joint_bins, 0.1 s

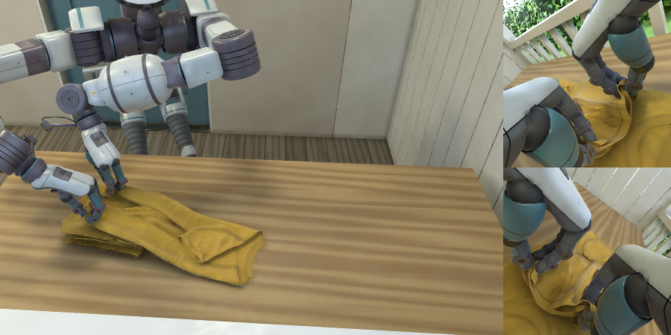R joints 138 70 -101 105 119 -54 -41, 711 -292 106, 3 7 -100, 38 92 7, 0, tips 23 51 150, 29 71 153, 6 69 152. L joints 141 -1 -99 106 70 -103 128, 619 -223 105, 6 3 -100, -91 -40 -7, 0, tips 19 -50 151, 30 -70 154, 6 -69 153. Torso joints 272. Base. Camera 1643 -183 944, -73 27 -63, 34 94 0

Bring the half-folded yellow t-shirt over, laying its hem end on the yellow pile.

129 130 126 128 129 128 126 0 128 128 128 128 128 128 128 128 128 125 126 131 127 126 124 128 0 128 128 128 128 128 128 128 128 128 127 128 128 128
